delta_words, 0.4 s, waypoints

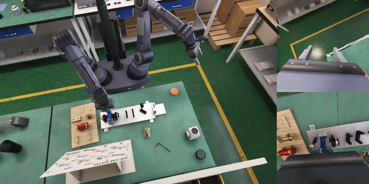R -263 961 413, 0 100 0, 99 0 11, 16. L 344 794 692, 53 84 -11, -33 8 -94, 74. Base. Camera 1049, -5 87 49, 100 6 0

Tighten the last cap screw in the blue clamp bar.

R right 1 cw 18 close 16 B500500500
